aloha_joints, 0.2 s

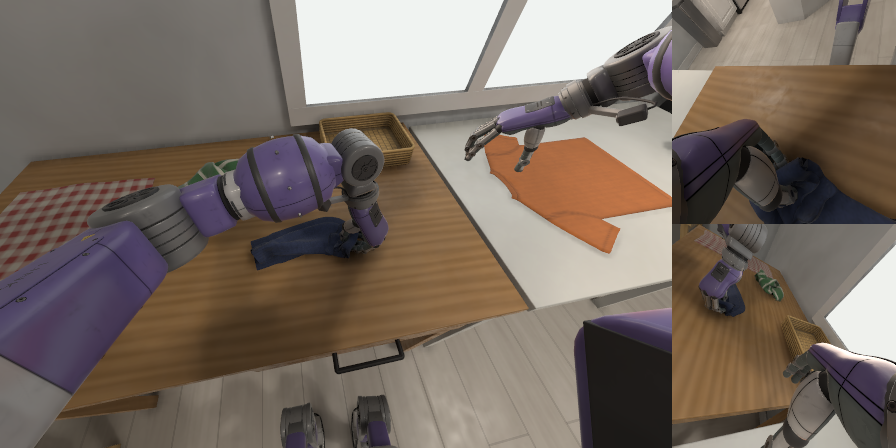R joints -24 133 6 65 7 57 80, 549 -410 932, 0 0 -100, 51 86 0, 90, tips 15 -6 124, 21 100 125, 4 99 125, -12 100 121. L joints 94 7 -79 87 74 -88 -50, 436 -69 818, 25 34 -91, 53 73 42, 13, tips 15 -30 125, 21 -58 125, 4 -57 125, -13 -54 122. Torso joints 389. Base. Head -6 54. Camera 172 -8 1259, 59 -6 -81, -10 -99 0
[1.644, 0.129, -1.374, 1.519, 1.286, -1.537, -0.872, 0.13, 0.015, -0.030, 0.125, 0.021, -0.058, 0.125, 0.004, -0.057, 0.125, -0.013, -0.054, 0.122, -0.426, 2.327, 0.109, 1.133, 0.119, 1.002, 1.404, 0.94, 0.015, -0.006, 0.124, 0.021, 0.100, 0.125, 0.004, 0.099, 0.125, -0.012, 0.100, 0.121, 0.389, 0.000, 0.000, 0.000, -0.105, 0.942]

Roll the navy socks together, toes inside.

[1.640, 0.139, -1.369, 1.515, 1.290, -1.531, -0.884, 0.00, 0.015, -0.038, 0.124, 0.021, -0.054, 0.125, 0.004, -0.052, 0.125, -0.013, -0.049, 0.122, -0.427, 2.328, 0.110, 1.132, 0.120, 1.003, 1.404, 0.95, 0.015, -0.006, 0.125, 0.021, 0.100, 0.125, 0.004, 0.099, 0.125, -0.012, 0.100, 0.121, 0.389, 0.000, 0.000, 0.000, -0.106, 0.942]
